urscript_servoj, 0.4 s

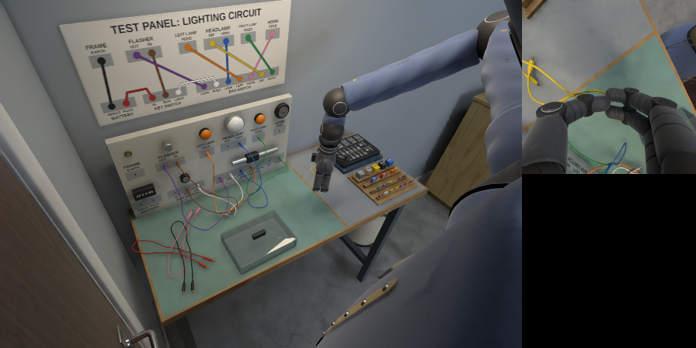R joints 109 62 -136 117 -60 -5 8, 600 -455 102, 0 0 -100, -66 75 0, 0, tips 0 -10 159, 15 4 160, -15 5 160. Torso joints 869. Base. Camera 110 247 912, 57 -47 -68, -62 -79 3
servoj([1.8973, 1.0878, -2.3752, 2.0347, -1.0455, -0.0917, 0.1383])
rq_move(255)
set_thumb([0.000, -0.010, 0.159])
set_index([0.015, 0.004, 0.160])
set_middle([-0.015, 0.005, 0.160])
set_torso([0.869])
set_base([0.000, 0.000, 0.0000])

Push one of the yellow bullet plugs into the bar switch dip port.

servoj([1.7721, 1.0360, -2.3797, 2.1025, -0.9566, -0.2188, 0.2304])
set_thumb([0.000, -0.004, 0.155])
set_index([0.015, 0.000, 0.158])
set_middle([-0.015, 0.000, 0.158])
set_torso([0.867])
set_base([0.000, 0.000, -0.0003])
